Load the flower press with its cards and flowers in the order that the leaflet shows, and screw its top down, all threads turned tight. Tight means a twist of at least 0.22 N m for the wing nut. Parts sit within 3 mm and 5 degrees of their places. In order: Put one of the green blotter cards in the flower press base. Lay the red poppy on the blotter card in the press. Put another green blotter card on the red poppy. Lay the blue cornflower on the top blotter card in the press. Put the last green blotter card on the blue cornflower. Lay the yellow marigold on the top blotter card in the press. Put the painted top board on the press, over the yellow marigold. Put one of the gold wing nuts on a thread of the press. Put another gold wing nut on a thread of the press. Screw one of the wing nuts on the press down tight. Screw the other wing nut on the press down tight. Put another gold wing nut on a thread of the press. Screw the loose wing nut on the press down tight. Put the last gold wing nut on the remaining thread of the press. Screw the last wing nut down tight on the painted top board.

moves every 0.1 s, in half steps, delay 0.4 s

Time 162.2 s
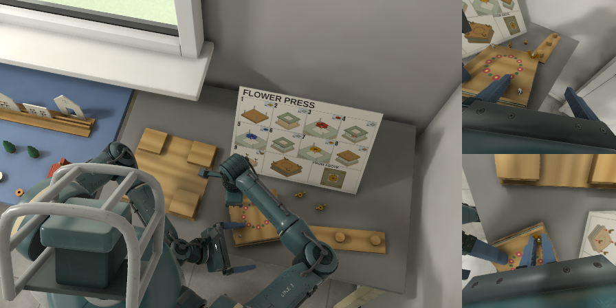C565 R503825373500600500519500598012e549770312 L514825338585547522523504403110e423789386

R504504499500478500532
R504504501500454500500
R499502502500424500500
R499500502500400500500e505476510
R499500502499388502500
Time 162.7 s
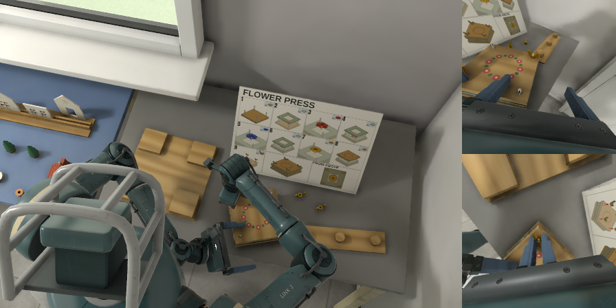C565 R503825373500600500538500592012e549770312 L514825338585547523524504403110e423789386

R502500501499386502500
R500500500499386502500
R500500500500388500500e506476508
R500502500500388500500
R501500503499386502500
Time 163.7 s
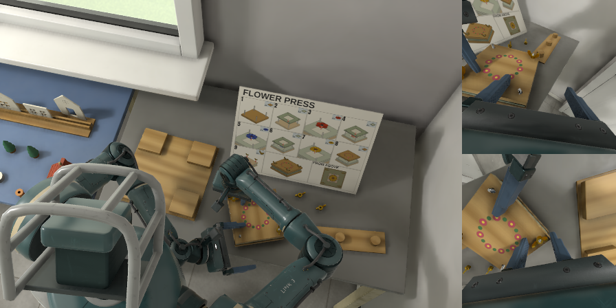C565 R503825373500600500401500511044e551760315 L514825338585547522523504403110e423789386

R501500503499386502500e503482503
R500500500499386502500
R500502500500386500500
R500502500502386501500e501484504
R500502500499386502500
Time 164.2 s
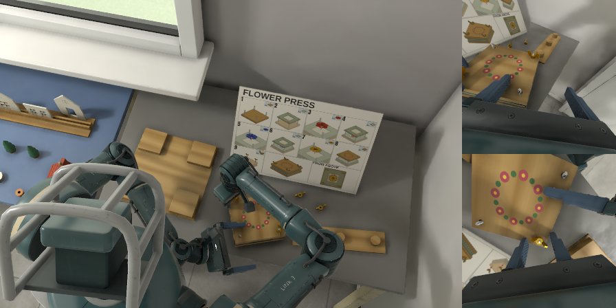C565 R503825373500600500432500427044e552757316 L514825338585547523524504403110e423789386

R501500503499388502500
R502500501499388502500
R502500501501386503500e501486503
R502502501502386501500
R501502503502386501500
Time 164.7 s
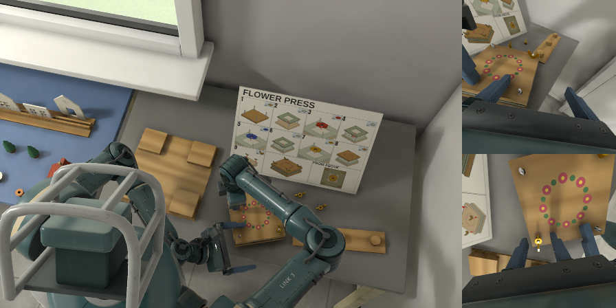C565 R503825372500600500538500408044e552752317 L514825338585547522523504403110e423789386

R500500500500386500500
R502500501499388502500e498486506
R500502500499392502500
R501502503500412500500
R502500501500442500465
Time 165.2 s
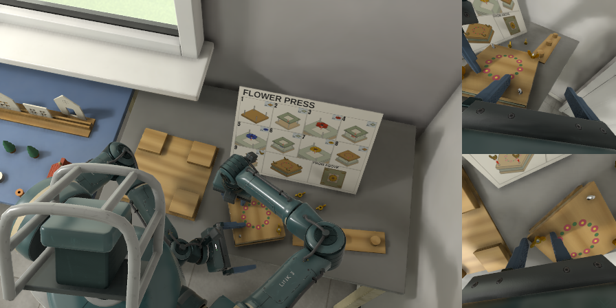C565 R503825372500600500597500476044e552750318 L514825338585547522524504403110e423789386

R502500501500488500500
R502502501500532500500
R500502500500572500500
R502502501500600500500e501504498
R501502503500612500500
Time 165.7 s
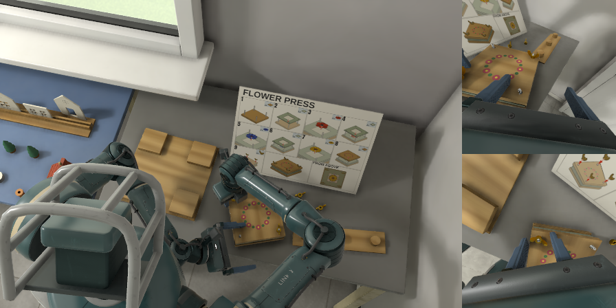C565 R503825373500600500583500556043e551748319 L514825338585547522523504403110e423789386

R504502501498614499500
R504502501498614499500
R504502501499614497500e501506498
R506502502499614497500
R506502502499614497500
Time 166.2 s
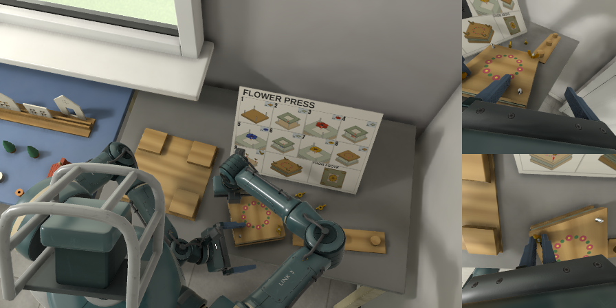C565 R503825372500600500600500494012e552749318 L514825338585547522524504403110e423789386

R506502502499614497500
R506502500499614497500e498510499
R506502500499614497500
R506502500499614497500
R506502500499614497500
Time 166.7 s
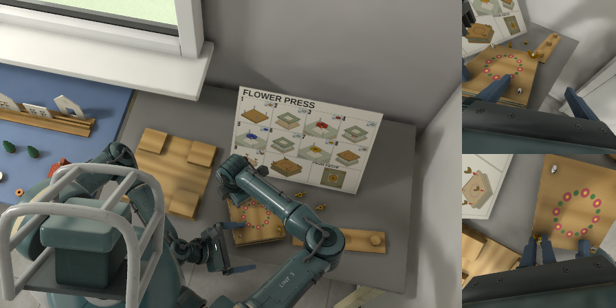C565 R502825373499600500546501411012e552752317 L514825338585547523524504403110e423789386

R506502500498614499500e499510497
R507502498498614499500
R507502498496614499500
R505502497496614499500
R505502497497614497500
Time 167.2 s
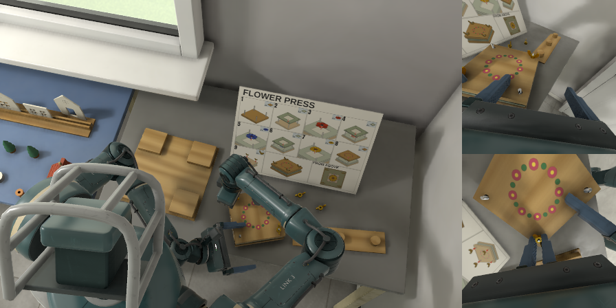C565 R502825373500600501447501415012e552756316 L514825338585547522523504403110e423789386

R505502497499614497500e500514494
R505502497498614499500
R505502497498614499500
R505502497498614499500e497516495
R505502497498614499500
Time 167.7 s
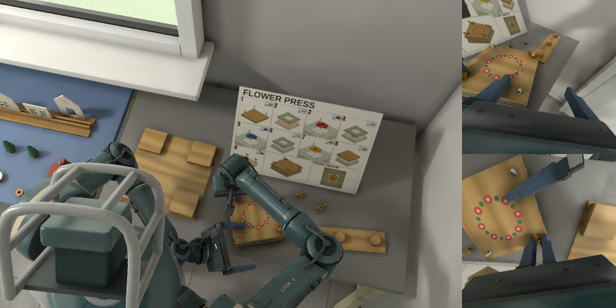C565 R503825373500600501400500502012e551760315 L514825338585547522524504403110e423789386

R503502499498614499500
R503502499498614499500
R503502499498608499500e493518496
R503502499498588499500
R503502499498562499500
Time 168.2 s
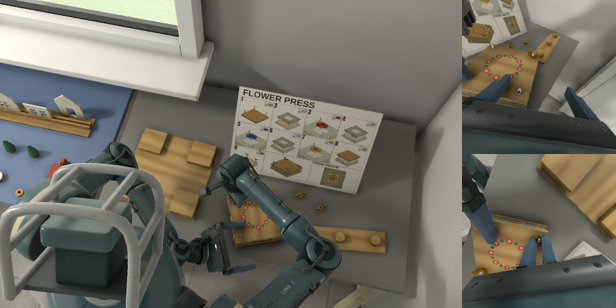C565 R503825373500600501451499587012e550765313 L514825338585547522523504403110e423789386

R504502499498534499500
hold
hold
R502502501500500500500
hold
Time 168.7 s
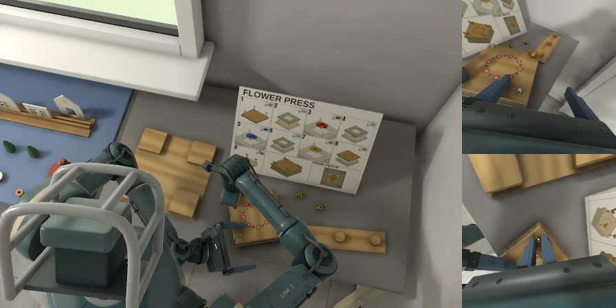C565 R503825373500600501533500594012e549770312 L514825338585547522524504403110e423789386

hold
hold
R502502501500500500500
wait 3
R502502501500496500533
R502502501498478499500
R502502501498454499500
R501502503500424500500
R501500503502402501500
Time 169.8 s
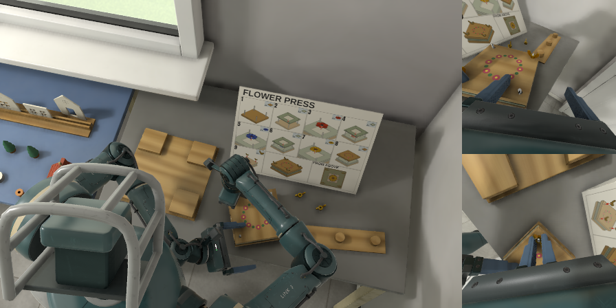C565 R503825373500600501539500592013e549770311 L514825338585547523524504403110e423789386

R500500500499390502500e508474507
R500500500499386502500
R501500503499386502500
R500502500499388502500
R499502502500388500500e504478508
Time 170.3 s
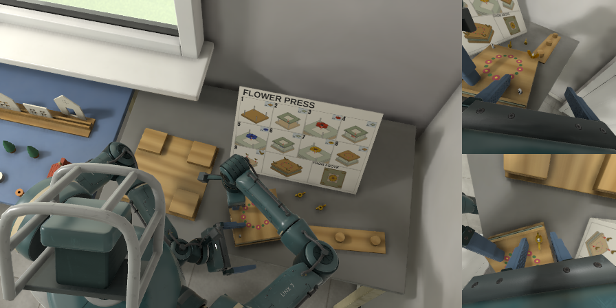C565 R503825372500600500468500595045e550766313 L514825338585547523524504403110e423789386

R499500502500386500500
R499500502499386502500
R500500500499386502500
R502502501499386502500e503480505
R502500501499386502500
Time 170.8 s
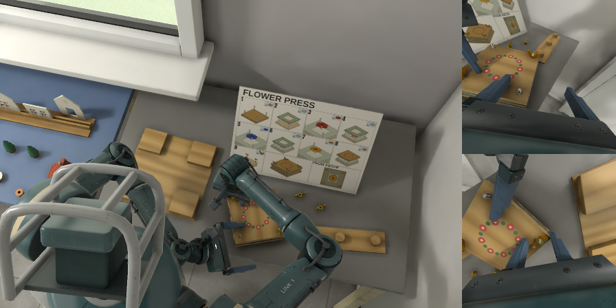C565 R503825373501600500405500531045e551762314 L514825338585547523524504403110e423789386

R502500501501388503500
R500502500502388501500
R500502500500386500500e500482506
R499500502500386500500
R501500503499386502500
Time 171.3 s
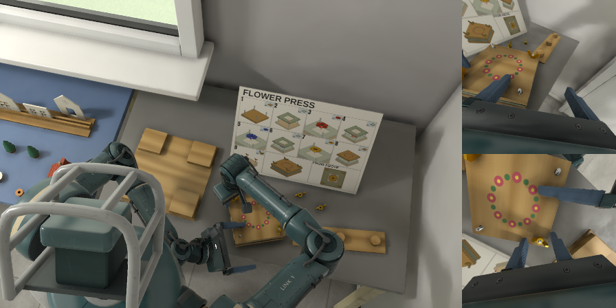C565 R503825373500600500425500434045e551757316 L514825338585547523524504403110e423789386

R500502500499386502500
R502502501500388500500e501484504
R502500501502388501500
R502500501499386502500
R500502500499386502500
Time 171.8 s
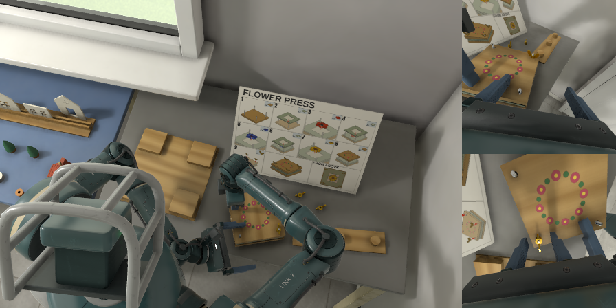C565 R503825373500600500528500404045e551753317 L514825338585547523524504403110e423789386

R501500503500386500500e498486506
R502500501502386501500
R502500501499388502500
R502502501499392502500e499490504
R501500503499412502500
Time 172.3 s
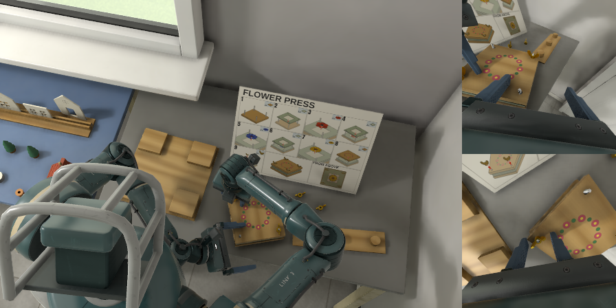C565 R503825373500600500597500476045e551750318 L514825338585547523524504403110e423789386

R500500500500440500465
R500502500500488500500
R502502501500532500500
R502502501500574500500
R502502501500600500500e501504498
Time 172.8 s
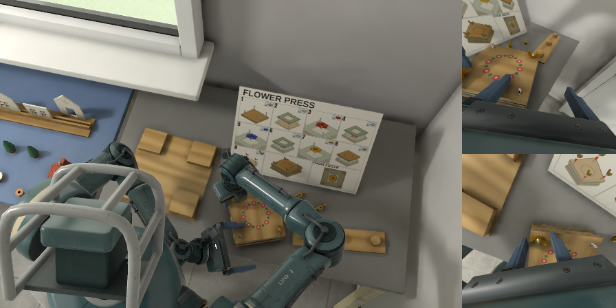C565 R503825373500600500585500553044e551748319 L514825338585547523523504403110e423789386

R501502503500612500500
R503502503499616497500
R503502503499616497500
R504502501501610498497e501508498
R504502501501584498500
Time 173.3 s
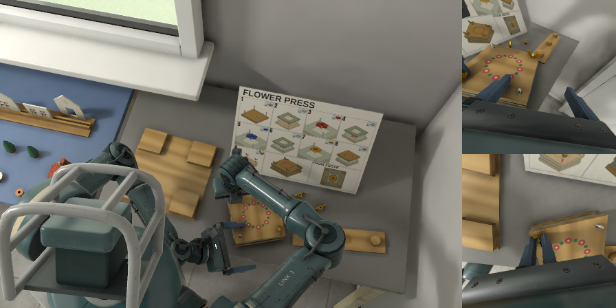C565 R503825372500600500600500505012e552749318 L514825338585547522524504403110e423789386

R506502502499556497500
R506502502498544499500
R506502502498540499500
R506502502499540497500
R506502502499540497500
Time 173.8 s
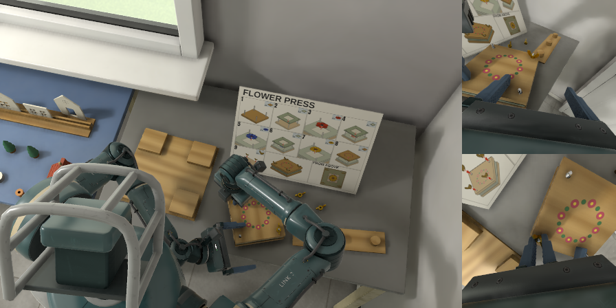C565 R502825372500600501567501426013e552751318 L514825338585547523524504403110e423789386

R504502501499538497500
R504502499498538499500
R504502499498540499500
R504502499499540497500e500498500
R504502499499540497500
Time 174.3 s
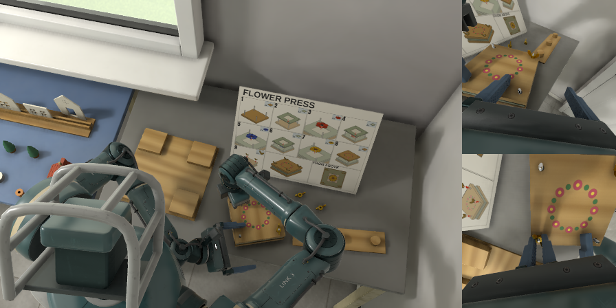C565 R502825373500600500537500407013e552753317 L514825338585547522523504403110e423789386

R504502499498540499500
R504502499498540499500
R504502499499540497500
R504502499499540497500
R504502499498540499500
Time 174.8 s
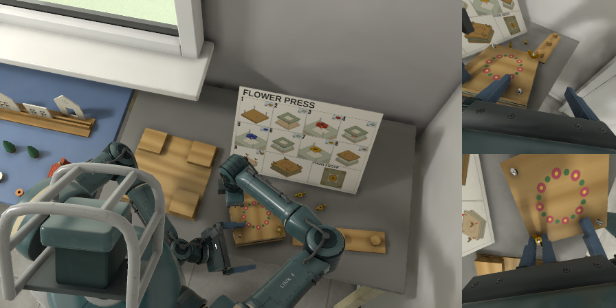C565 R503825373499600501501501400013e552754317 L514825338585547522524504403110e423789386

R503502499498540499500
R503502499498540499500
R503502499498540499500e499498502
R503502499498540499500
R503502499498540499500
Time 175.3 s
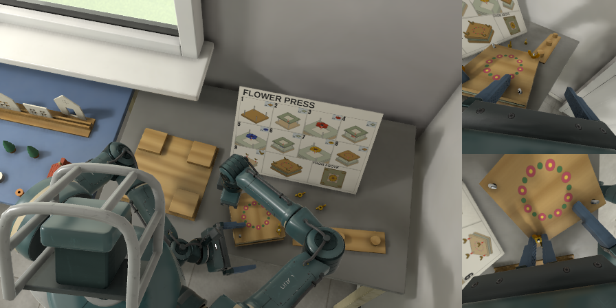C565 R503825373500600501470501405013e552755316 L514825338585547523524504403110e423789386

R502502501500500500500 L502500501500500500500
hold
hold
L500502500
hold
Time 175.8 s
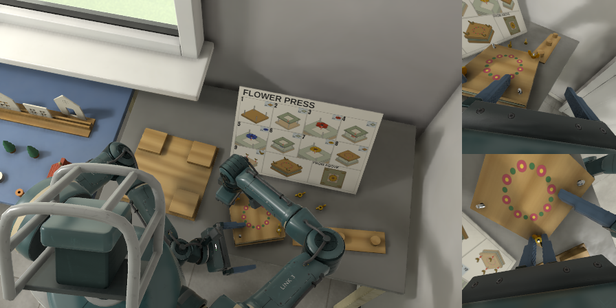C565 R503825373500600501442501419013e552756316 L514826338585547523524504403110e423789386

hold
L500506500495500503500
R500502500500502500500 L498512499490500505500
R500502500500510500500 L496518499490500505500
R500502500500524500500 L496524501
R500502500498532499500 L496526501494498505500
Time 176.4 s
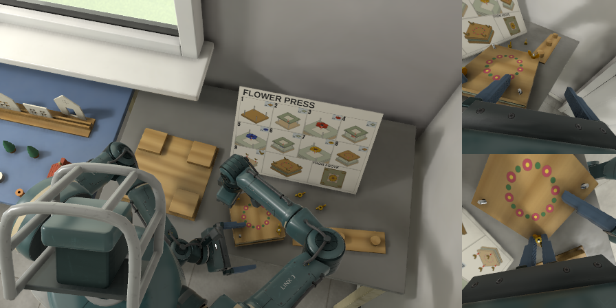C565 R503825373499600501448501414012e552756316 L514825338585547523524504403110e424789386

R500502500497536501500
R500502500497530501500
hold
R500502500500506500500
hold
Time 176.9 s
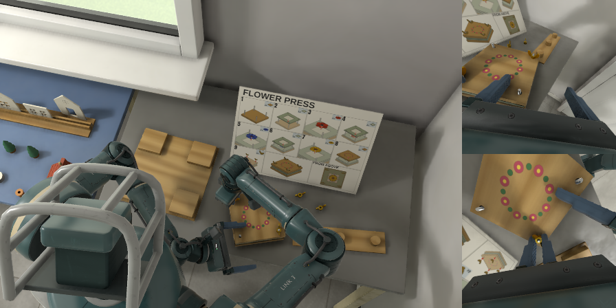C565 R503825373500600501435501424013e552757316 L514825338585547522524503403110e423789386

R500502500500502500513
hold
R500500500
hold
hold
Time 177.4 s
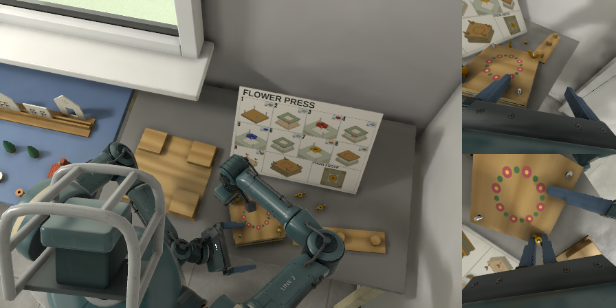C565 R503825373500600501428501431013e552757316 L514825338585547523524503403110e423789386

hold
R501500503
R501496503
R502492501
R508484502
R516474503499500502507
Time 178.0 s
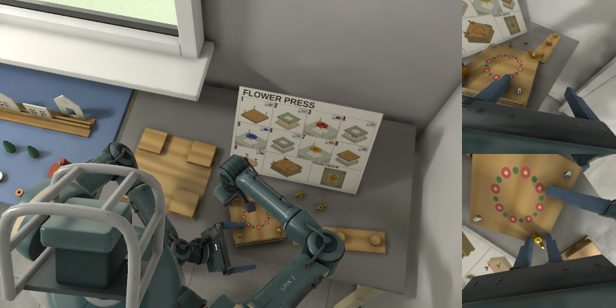C565 R503825373500600501427501431026e552757316 L514825338585547523524504403110e423789386

R536472505499494502500
R562478509498486499500e523474480
R586488513498474499500
R601496513500460500500
R609500513500450500500
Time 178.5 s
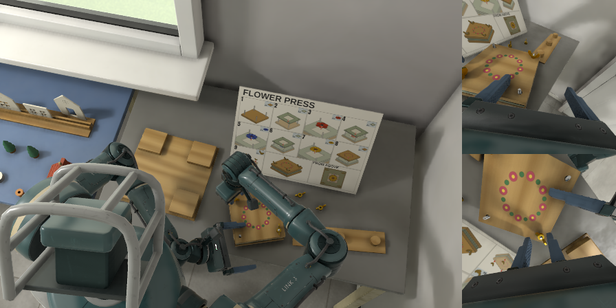C565 R506820373499600501429500430033e554754314 L514825338585547523524503403110e423789386

R611502514500448500500
R608502515500448500500
R605504514500448500500
R589514511500448500500
R567528508501448498500
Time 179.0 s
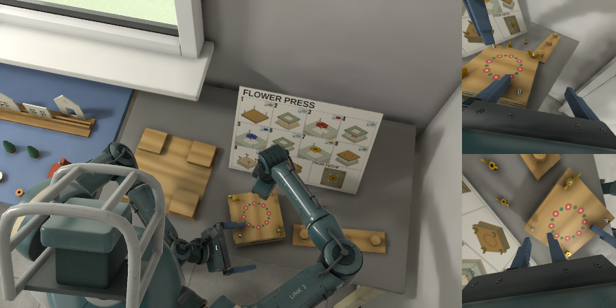C565 R532818377499600500458500409033e560750308 L514825338585547523524503403110e423789386

R540540506501446498500e494512506
R518546504500446500500e491514508
R506540502500456500500e492516506
R500530500500468500500e494512505
R499518502500482500500
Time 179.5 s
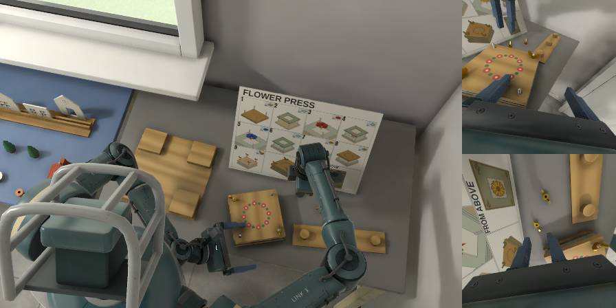C565 R552823380500600500504500400033e560752307 L514825338585547523524504403110e423789386

hold
hold
hold
hold
R502506501500500500490
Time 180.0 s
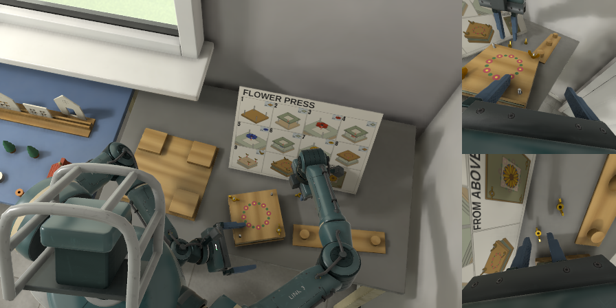C565 R553829380500600500529500404033e559754308 L514825338585547523524504403110e423789386

R502512501
R502520501
R502524501
R502524501
R502522501
R502518501
R500514500500500500487
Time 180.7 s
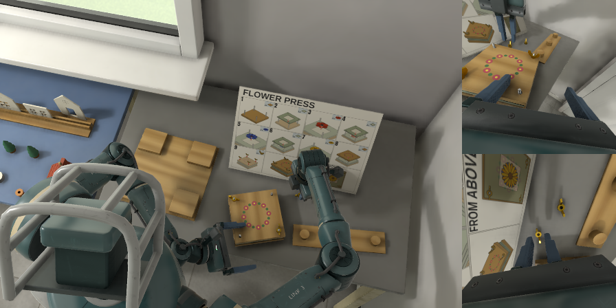C565 R553832380500600500529500404023e558756308 L514825338585547523524503403110e423789386

R499508502
hold
hold
hold
R502504501500500500497
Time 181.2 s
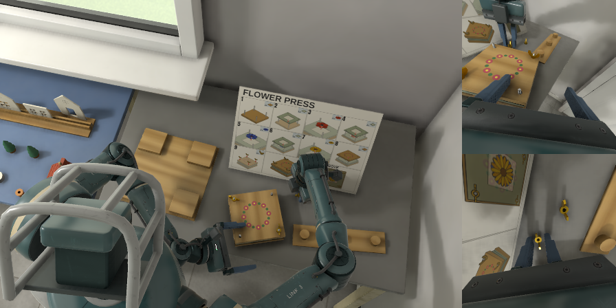C565 R553836380500600500529500404022e557758309 L514825338585547523524503403110e423789386

R502504501500500500497
R502504501500500500497
R502504501500500500497
R502502501500500500497
R502496501500500500497
R500486500500500500497
R496470501500500500497
R489456501500498500497
R477444499499486502497
R464438495499470502497e514462496
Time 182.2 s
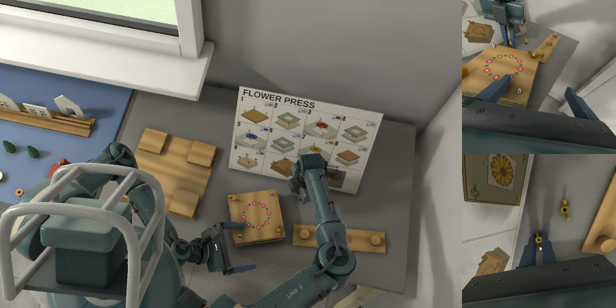C565 R553836380500600500529500404013e557758309 L514825338585547523524503403110e423789386

R449444488499446502497
R440456479500426500497
R439476474500416500497
R443494476499414502500
R454508481497414501500e499496502
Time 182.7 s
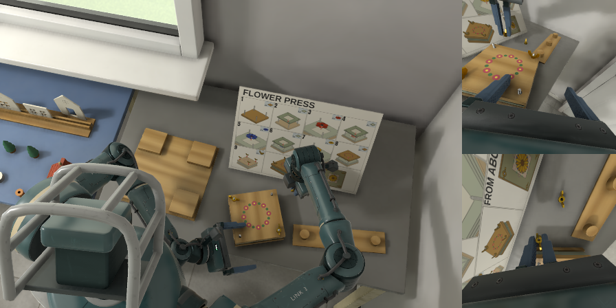C565 R547822379500600500543500410013e560752307 L514825338585547523524503403110e423789386

R464514489499418502500e496500507
R478512495499436502500e496502507
R488508498499458502500e497502503
R496504501500478500497
R499502502500492500497
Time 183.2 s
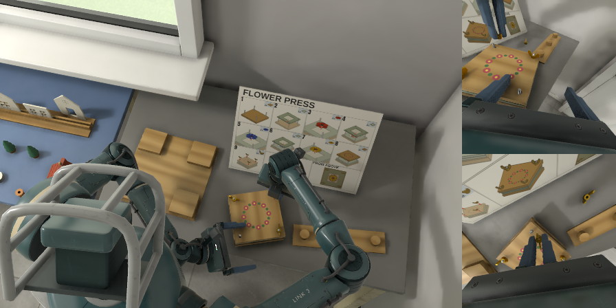C565 R532819373500600500596500472013e562748305 L514825338585547523524503403110e423789386

R500504500500500500497
R500502500500502500497
R502502501500500500497
R502500501499500502497
R502502501499500502497
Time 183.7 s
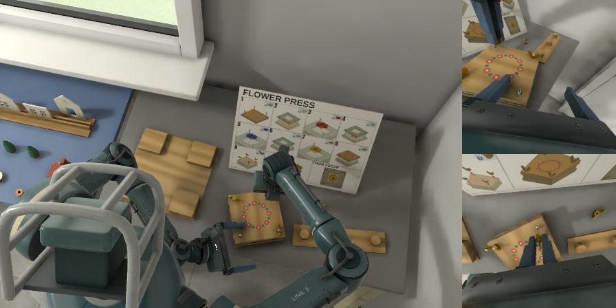C565 R530820373500600500600500492013e561748306 L514825338585547523524503403110e423789386

hold
hold
R501500503500500500497
R499500502500500500497
R499500502500500500497
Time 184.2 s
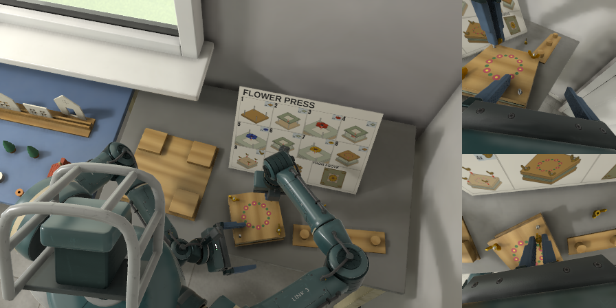C565 R530820372500600500600500492013e561748306 L514825338585547523524503403110e423789386

R501502503500500500497
R503502505500500500497
R503504509500500500497
R503504511500500500497
R503504511500500500497
R503502509500500500497
R503502509500500500497
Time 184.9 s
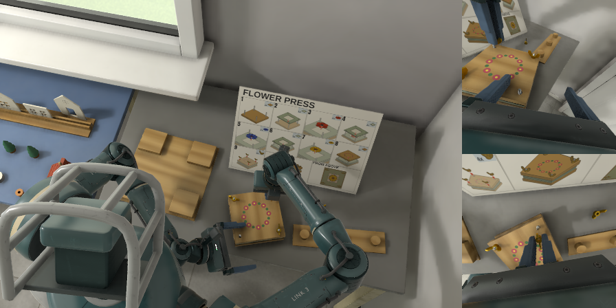C565 R530820373500600500600500492013e561748306 L514825338585547523524503403110e423789386

R503504511500500500497
R503504511500500500497
R503504509500500500497
R503506505500500500497
R500508500500500500497
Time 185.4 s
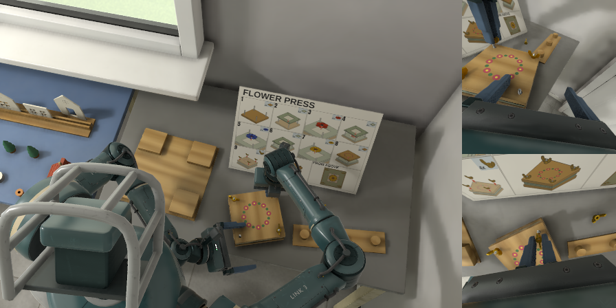C565 R531820375500600500600500492013e560749308 L514825338585547523524503403110e423789386

R501510498500500500497
R501510498500500500497
R500512500
R500512500
R500512500499500502497
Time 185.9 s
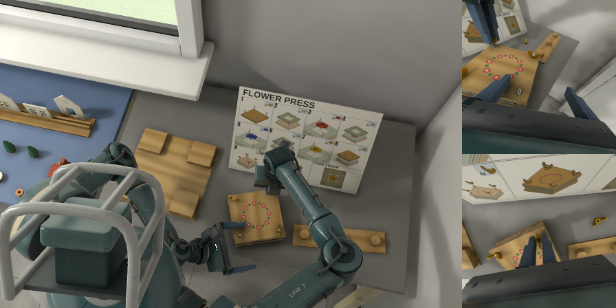C565 R531822377500600500600500492013e559750309 L514825338585547523524503403110e423789386

R500512500
R500512500500500500497
R500514500500500500497
R500502500 L501502503500500500500
hold
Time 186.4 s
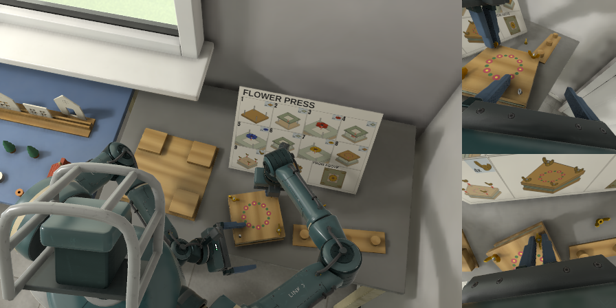C565 R531824377500600500600500492012e559751309 L514825338585547523524503403110e423789386

hold
L501500498
hold
hold
R500502500500508500500 L498508499493500502500
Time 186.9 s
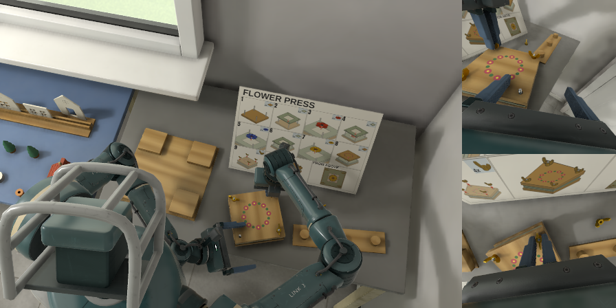C565 R531824377500600500600500492012e559751309 L514826339585547523524505403110e424789386

R500502500500516500500 L496514499488500505500
R500502500500534500500 L496520499
R500502500500554500500 L496526501
R500502500498580499500
R500502500498600499500e497506501 L496526501492500506500
